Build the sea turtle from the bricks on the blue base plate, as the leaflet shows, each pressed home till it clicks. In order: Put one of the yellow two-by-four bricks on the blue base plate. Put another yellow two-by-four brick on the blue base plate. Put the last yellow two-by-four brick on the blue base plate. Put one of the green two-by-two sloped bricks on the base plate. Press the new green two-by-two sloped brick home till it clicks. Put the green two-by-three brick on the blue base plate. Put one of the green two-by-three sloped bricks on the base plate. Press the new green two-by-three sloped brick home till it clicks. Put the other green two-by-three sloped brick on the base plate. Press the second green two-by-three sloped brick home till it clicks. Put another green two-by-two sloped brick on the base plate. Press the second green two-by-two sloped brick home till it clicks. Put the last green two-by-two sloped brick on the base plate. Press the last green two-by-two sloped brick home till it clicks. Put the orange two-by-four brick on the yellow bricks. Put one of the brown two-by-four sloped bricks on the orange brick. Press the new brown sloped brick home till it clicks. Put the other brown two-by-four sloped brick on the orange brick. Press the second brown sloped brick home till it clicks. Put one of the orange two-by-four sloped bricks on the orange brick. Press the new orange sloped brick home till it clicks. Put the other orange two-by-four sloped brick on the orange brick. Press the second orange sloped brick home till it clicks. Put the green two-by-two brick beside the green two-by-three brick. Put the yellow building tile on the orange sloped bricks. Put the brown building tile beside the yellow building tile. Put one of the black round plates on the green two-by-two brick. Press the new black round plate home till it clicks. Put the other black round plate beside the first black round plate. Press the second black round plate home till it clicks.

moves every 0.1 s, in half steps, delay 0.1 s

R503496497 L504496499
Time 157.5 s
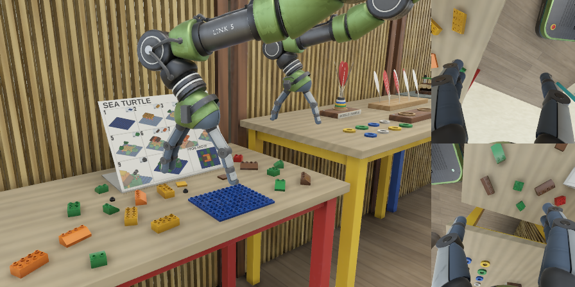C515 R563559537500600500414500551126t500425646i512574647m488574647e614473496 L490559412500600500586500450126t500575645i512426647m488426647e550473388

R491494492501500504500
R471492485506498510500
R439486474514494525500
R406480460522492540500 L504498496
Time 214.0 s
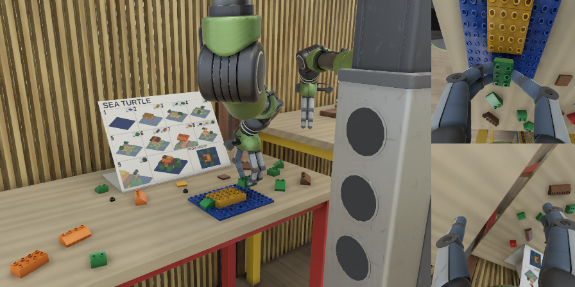C515 R581568570500600500477500403126t500425646i512574647m488574647e599507469 L521595495502600499442502581025t500520644i512478646m488478646e506511402

L493522496498500498500
L495528495
L495526495
L497522495
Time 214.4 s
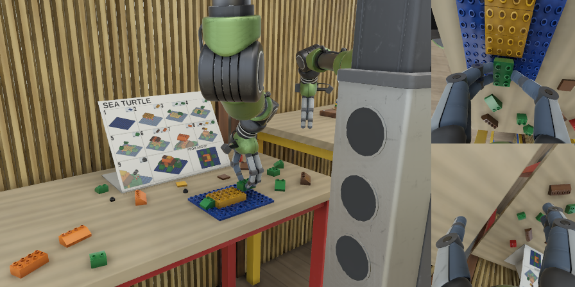C515 R581568570500600500477500403126t500425646i512574647m488574647e599507469 L520598495504600497442505581025t500520644i512478646m488478646e507511403

L499514496
L498510498
hold
hold
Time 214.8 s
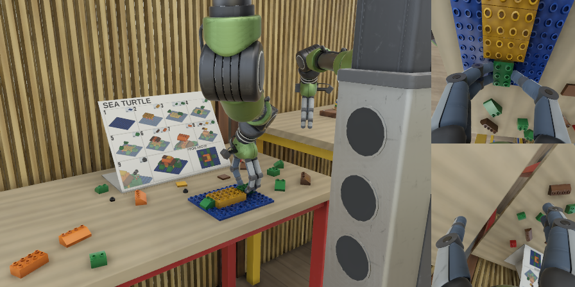C515 R581568570500600500477500403126t500425646i512574647m488574647e599507469 L520601494504600497442505581025t500520644i512478646m488478646e507511404

hold
L498500498
L499498496
hold
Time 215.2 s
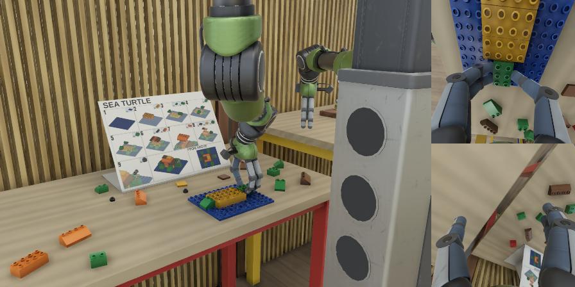C515 R581568570500600500477500403126t500425646i512574647m488574647e599507469 L520601494504600497442505581025t500520644i512478646m488478646e507511404

hold
hold
L500502498
L500502498500498500500
hold
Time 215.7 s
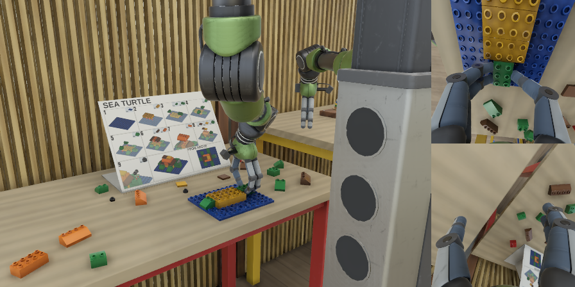C515 R581568570500600500477500403126t500425646i512574647m488574647e599507469 L520601494504600497442505581025t500520644i512478646m488478646e507511404

hold
hold
L499508496
L497514493
L498522491498500500500
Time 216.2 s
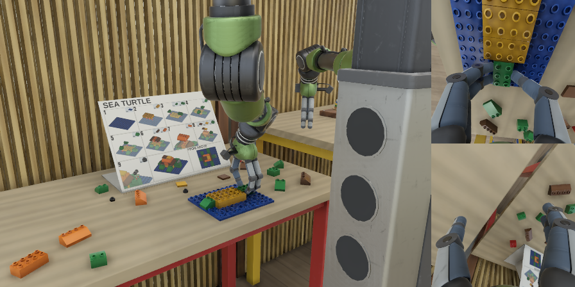C515 R581568570500600500477500403126t500425646i512574647m488574647e599507469 L520601494504600497441505581025t500520644i512478646m488478646e507511404

L496528489
L497530487
L497530485t500467483i500528489m500526490
hold
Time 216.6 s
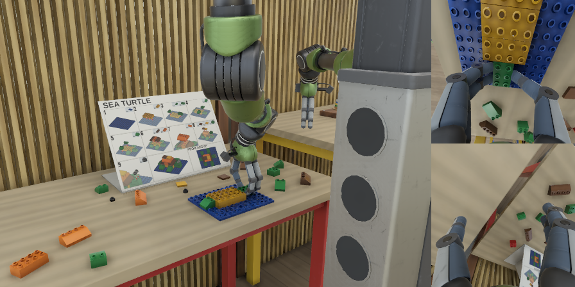C515 R581568569500600500477500403126t500425646i512574647m488574647e599507469 L520603494505600497441505581025t500520644i512478646m488478646e507511405

L497530485
hold
hold
L498514491t500475489i500522493m500520493
L500500498t500491497i500508498m500507498
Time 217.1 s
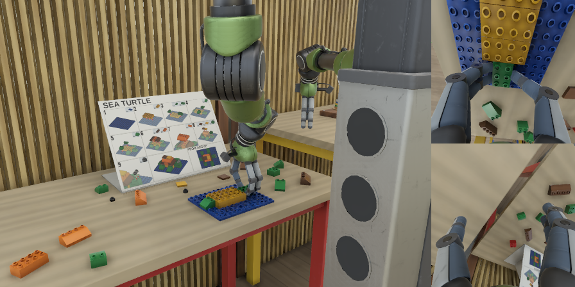C515 R581568569500600500477500403126t500425646i512574647m488574647e599507469 L520603494505600498441505581025t500519643i512478646m488477646e507511405

L500494500t500501500i500499500m500499500
L502488500t500502500i500498500m500498500
L507470504500496500500t500503500i500498500m500498500
L520452511500490502500t500503500i500497500m500497500
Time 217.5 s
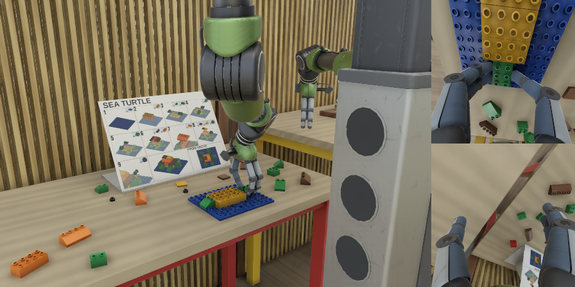C515 R581568570500600500477500403126t500425646i512574647m488574647e599507469 L520602494505600496441506581030t500522644i512475646m488475646e507511405

L559450529502472502500t500507501i500495500m500495500
L598462550503452505500t500507501m500496500
L621480564505440507500
L624492568505438507500t500503501
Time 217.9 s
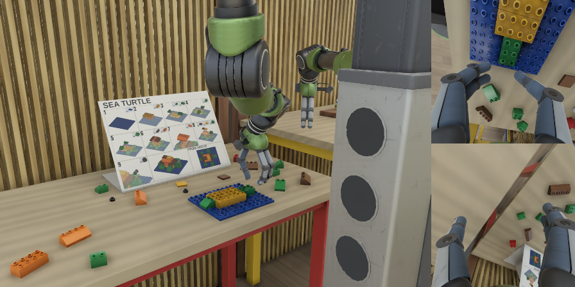C515 R581568569500600500477500403126t500425646i512574647m488574647e599507469 L529595499504600498428504569041t500529645i512471646m488471646e509511410

L603498555505450507500
L575498539503464505500
L543498520
L519498506
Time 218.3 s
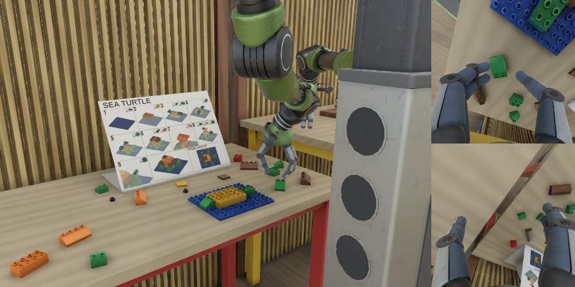C515 R581568570500600500477500403126t500425646i512574647m488574647e599507469 L546595509500600500412500547044t500531645i512470646m488470646e522504429

hold
hold
hold
hold
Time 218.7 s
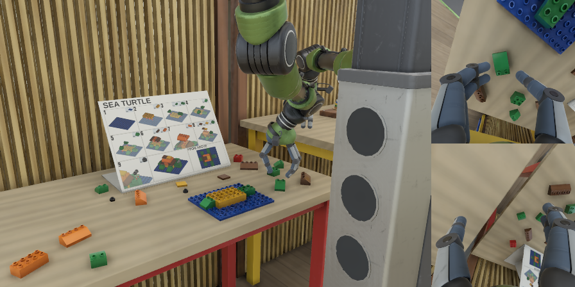C515 R581568569500600500477500403126t500425646i512574647m488574647e599507468 L547595509500600500411500546044t500531645i512470646m488470646e525502433

hold
hold
L498500498
hold
hold
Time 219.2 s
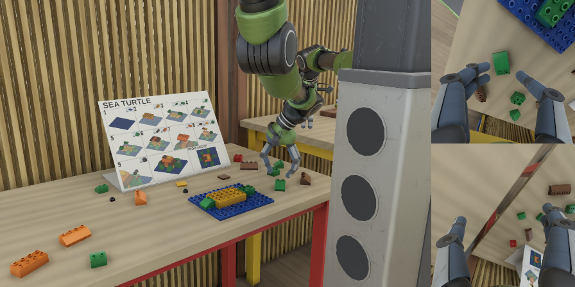C515 R581568570500600500477500403126t500425646i512574647m488574647e599507469 L547595509500600500411500546044t500531645i512470646m488470646e525502433

L498500498
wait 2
L499514496
L501528496500498500500
L501540496
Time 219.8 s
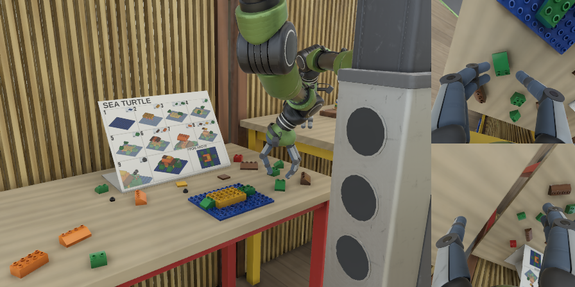C515 R581568570500600500477500403126t500425646i512574647m488574647e599507469 L547596509500600500411500546044t500531645i512470646m488470646e525502433

L500542498
L500536498
L500526498
L499514496
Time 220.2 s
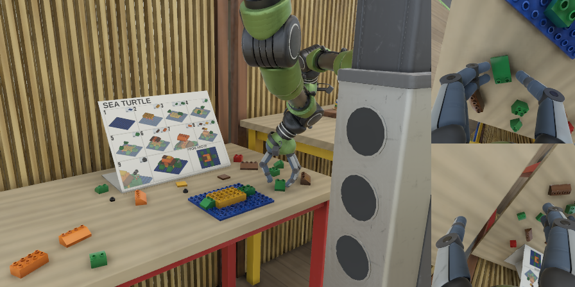C515 R581568570500600500477500403126t500425646i512574647m488574647e599507469 L547603509500600500411500545044t500531645i512470646m488470646e528499438

hold
hold
hold
hold
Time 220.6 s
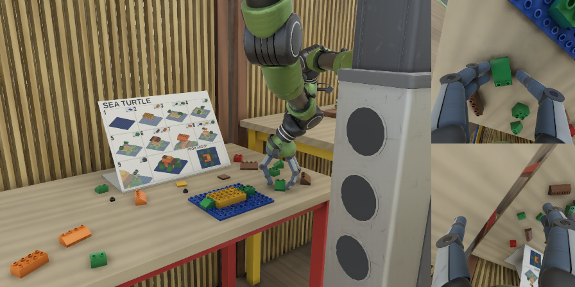C515 R581568570500600500477500403126t500425646i512574647m488574647e599507469 L547604509500600500411500545044t500531645i512470646m488470646e529498440

Lt500491500m500509500
Lm500513500
Lt500493500
Lm500507500
Lt500498500m500508500
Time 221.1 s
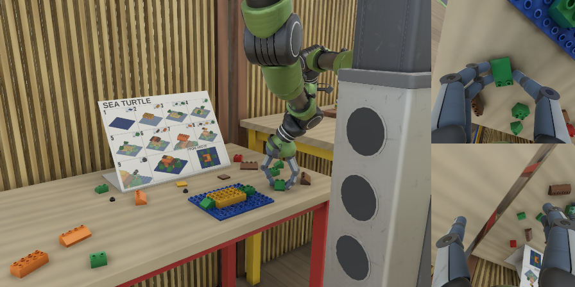C515 R581568570500600500477500403126t500425646i512574647m488574647e599507469 L547604509500600500411500545032t500524646i512470646m488479647e529498440

Lt500496499m500512499
Lt500494499m500515498
L498500498t500492498m500516496
Lt500490497m500517494
Lt500488496m500518492
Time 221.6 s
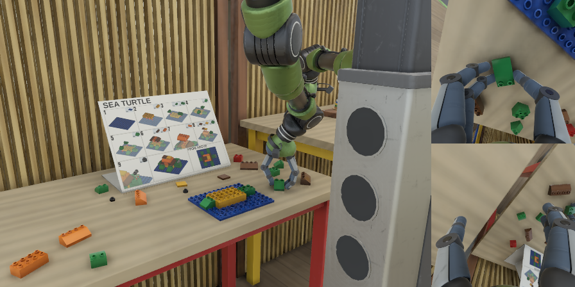C515 R581568570500600500477500403126t500425646i512574647m488574647e599507469 L548604509500600500411500545031t500525646i512470646m488483648e529498439

hold
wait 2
L498496498
L498490498
L495470493500494500500
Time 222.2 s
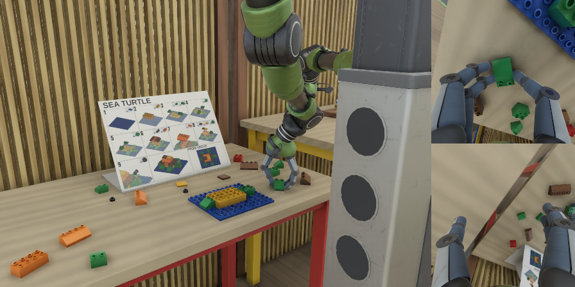C515 R581568570500600500477500403126t500425646i512574647m488574647e599507469 L547604509500600500411500545031t500524646i512470646m488482648e529498440

L485448482500486500500
L460436450500464500500
L432440417500442500500
L410458390500424500500
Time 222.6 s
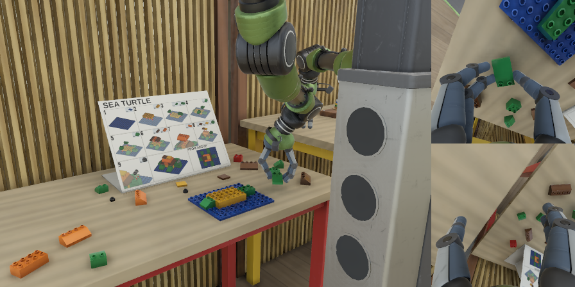C515 R581568570500600500477500403126t500425646i512574647m488574647e599507469 L544596505500600500406500535031t500524646i512470646m488482648e524502432

L401478380500414500500
L400494380500414500500
L405504385500420500500
L422512407500440500500
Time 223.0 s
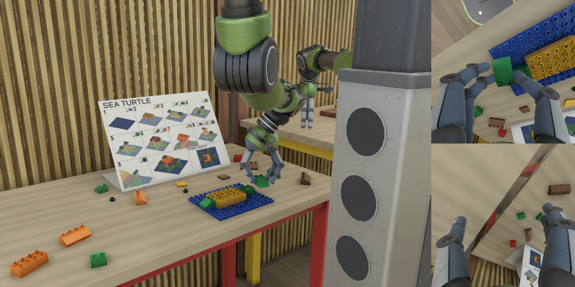C515 R581568569500600500477500403126t500425646i512574647m488574647e599507469 L529593487500600501401500489031t500524646i512470646m488482648e513509415

L445518433498460502500
L470516461498478502500
hold
hold
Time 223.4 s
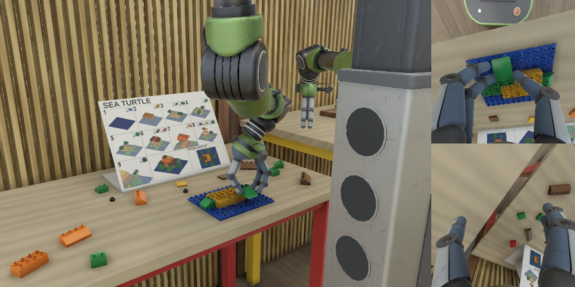C515 R581568569500600500477500403126t500425646i512574647m488574647e599507469 L520595476500600500406500466031t500524646i512470646m488482648e508511406

hold
hold
L504506499502504500500
L506512501506506501500
L505522503506506501500
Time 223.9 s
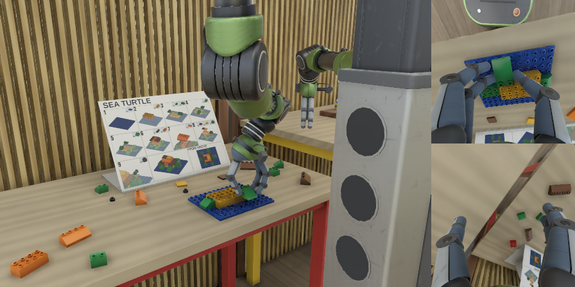C515 R581568570500600500477500403126t500425646i512574647m488574647e599507469 L520596476500600500406500466031t500524646i512470646m488482648e508511405

L501526504504504501500
L499524504
L498518502
L498514500
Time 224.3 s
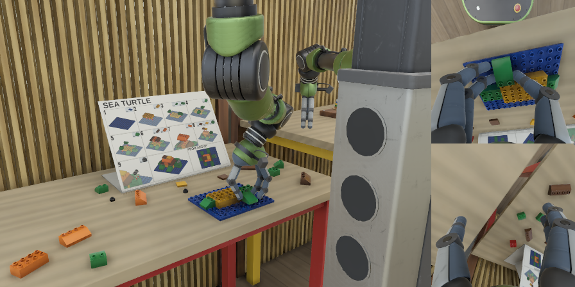C515 R581568570500600500477500403126t500425646i512574647m488574647e599507469 L520600477499600502405500469031t500524646i512470646m488482648e508511406

L498510498
hold
L500502498
hold
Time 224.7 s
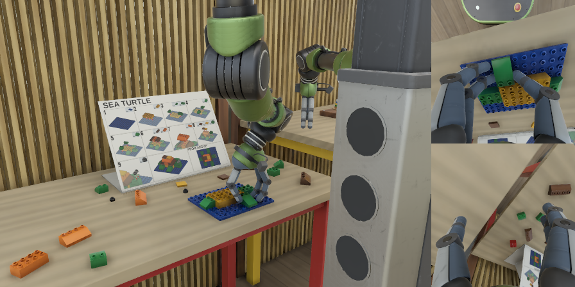C515 R581568570500600500477500403126t500425646i512574647m488574647e599507469 L520602477499600502405500469031t500524646i512470646m488482648e509511407

hold
Lt500499500m500501500
Lt500499500m500501500
Lt500501500i500498500m500499500
L500496498t500502500i500497500m500498500
L500482498498498498500t500504500i500495500m500497500
L500468500497494497500t500504500m500496500
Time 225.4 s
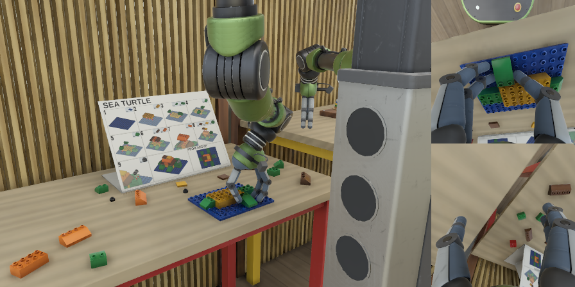C515 R581568570500600500477500403126t500425646i512574647m488574647e599507469 L520602477499600502405500469034t500526646i512469646m488480648e509511407

L502462500i500499500m500495499
L508468502i500503500m500492499
L521480507i500506500m500494499
L532490511
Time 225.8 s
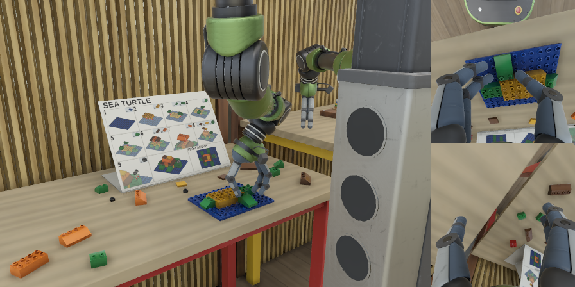C515 R581568570500600500477500403126t500425646i512574647m488574647e599507469 L520597477500600501406501466042t500530646i512466646m488475647e508511407

L536498514
L530506511
L520514504
L510520502
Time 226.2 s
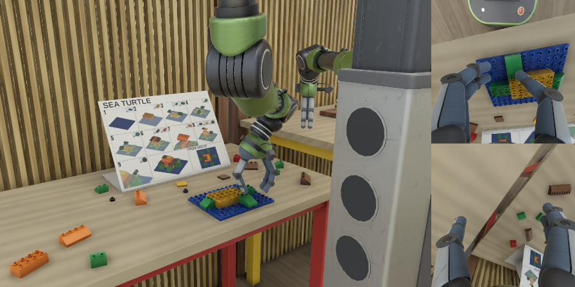C515 R581568570500600500477500403126t500425646i512574647m488574647e599507469 L526596479500600501406500466042t500530646i512471647m488471647e510511410

L502524498
L499524496500500498500
L497526493501500496500
L498532491499500494500
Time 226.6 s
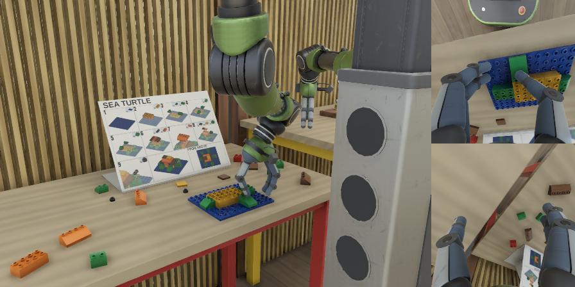C515 R581568569500600500477500403126t500425646i512574647m488574647e599507469 L527598480500600501406500466041t500530645i512471647m488471647e511510412

L498532491500500492500
L498536491t500500501
hold
L500532492t500501503
